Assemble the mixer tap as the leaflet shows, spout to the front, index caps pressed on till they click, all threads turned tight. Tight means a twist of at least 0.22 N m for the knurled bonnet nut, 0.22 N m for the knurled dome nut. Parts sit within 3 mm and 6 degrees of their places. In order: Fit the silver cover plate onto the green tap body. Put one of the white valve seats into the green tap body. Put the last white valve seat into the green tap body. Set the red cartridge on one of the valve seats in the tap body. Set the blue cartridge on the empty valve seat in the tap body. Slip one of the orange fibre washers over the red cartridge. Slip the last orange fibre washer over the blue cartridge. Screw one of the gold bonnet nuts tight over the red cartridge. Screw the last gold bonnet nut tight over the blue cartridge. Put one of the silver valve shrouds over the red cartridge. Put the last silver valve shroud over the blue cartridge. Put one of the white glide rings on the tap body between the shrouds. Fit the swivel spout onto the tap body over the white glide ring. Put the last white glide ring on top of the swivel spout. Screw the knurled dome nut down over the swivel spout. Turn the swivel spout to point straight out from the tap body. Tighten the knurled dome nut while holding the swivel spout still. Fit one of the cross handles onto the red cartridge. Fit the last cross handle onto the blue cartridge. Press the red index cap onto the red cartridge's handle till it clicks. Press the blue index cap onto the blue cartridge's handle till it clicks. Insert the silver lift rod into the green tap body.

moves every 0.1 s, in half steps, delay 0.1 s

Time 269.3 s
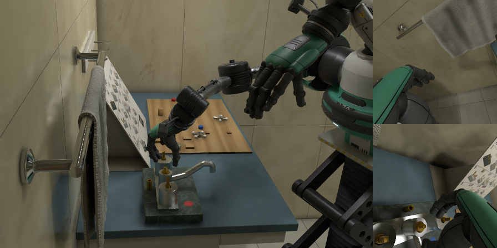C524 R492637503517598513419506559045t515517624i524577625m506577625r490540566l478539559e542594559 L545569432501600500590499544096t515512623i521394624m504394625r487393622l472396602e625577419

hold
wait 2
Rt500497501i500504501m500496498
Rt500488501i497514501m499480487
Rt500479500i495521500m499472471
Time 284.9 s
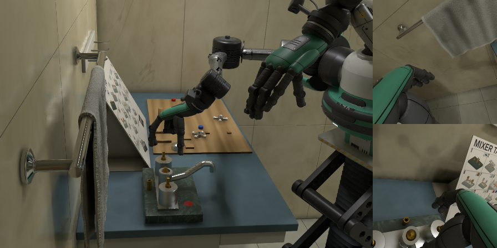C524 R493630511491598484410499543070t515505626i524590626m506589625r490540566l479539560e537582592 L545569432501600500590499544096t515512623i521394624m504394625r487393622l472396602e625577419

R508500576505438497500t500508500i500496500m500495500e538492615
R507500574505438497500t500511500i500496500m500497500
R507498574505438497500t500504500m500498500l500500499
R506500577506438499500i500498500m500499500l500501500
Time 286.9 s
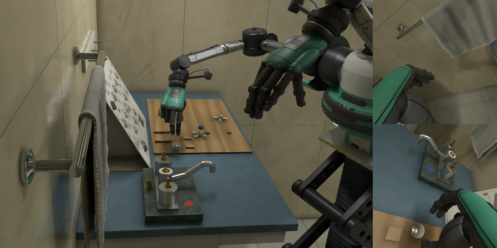C524 R499647577500600500484500401048t515515624i524578626m506578625r490540566l478539559e569584644 L545569432501600500590499544096t515512623i521394624m504394625r487393622l472396602e625577419

hold
R500502500
hold
hold
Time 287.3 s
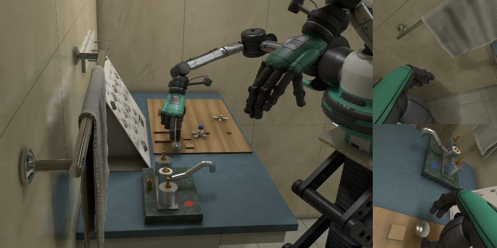C524 R499651577500600500484500401048t515515624i524578626m506578625r490540566l478539559e569584644 L545569432501600500590499544096t515512623i521394624m504394625r487393622l472396602e625577419

R500514500
R500530500
R502540499
R502540499
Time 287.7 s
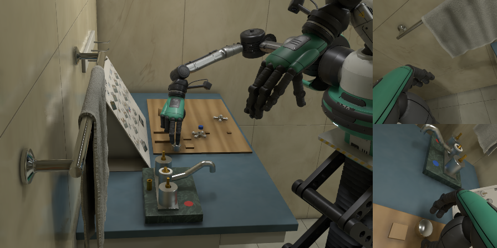C524 R499656577500600500484500401048t515515624i524578626m506578625r490540566l478539559e568585643 L545569432501600500590499544096t515512623i521394624m504394625r487393622l472396602e625577419

R502534499
R500528500
R500516500
hold
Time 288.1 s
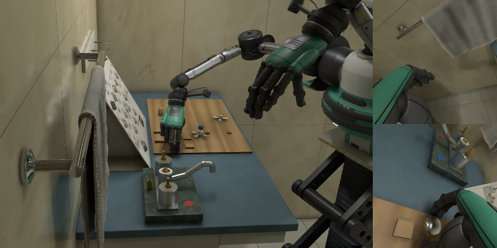C524 R499662576500600500484500401048t515515624i524578626m506578625r490540566l478539559e567586642 L545569432501600500590499544096t515512623i521394624m504394625r487393622l472396602e625577419

hold
Rt500503500i500496500m500498500
Rt500509500i500491500m500492500
Rt500512500i500488500m500488500
Ri500494500
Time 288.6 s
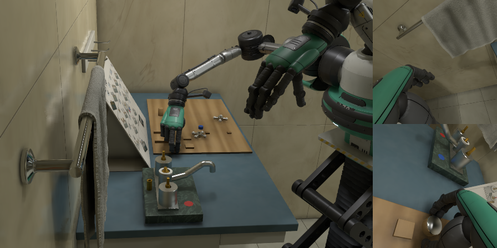C524 R499663576500600500484500401042t515518625i524574626m506575625r490540566l478539559e567586642 L545569432501600500590499544096t515512623i521394624m504394625r487393622l472396602e625577419

Rt500504500i500499499
Rt500503499i499494498m500499499
Rt501512497i499490498m500495498r500500498l501501498
Rt501519494i499488497m500491496r500500497
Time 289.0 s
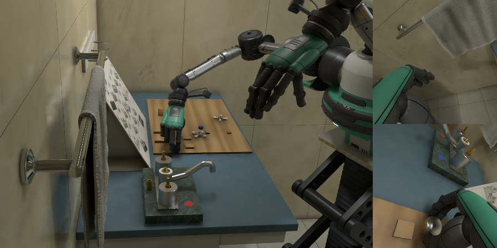C524 R499663576500600500484500401029t515524625i524569625m506568625r490540566l478539559e567586642 L545569432501600500590499544096t515512623i521394624m504394625r487393622l472396602e625577419

Rt501520494m500490497r500500497l501500497
Rt502520494i498489497m500490497r500500497l500500498
Rt502520494r500500497l500500498
Rt502521493i498489497r500500497l500500498
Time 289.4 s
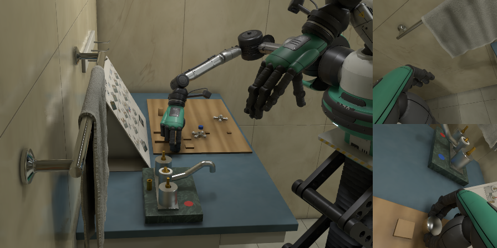C524 R499663576500600500484500401026t515526624i524567625m506567625r490540563l479539556e567586642 L545569432501600500590499544096t515512623i521394624m504394625r487393622l472396602e625577419

Rr500500497l501501498
R500498500
R500488500t502521494r500501497l500501498
R500472500
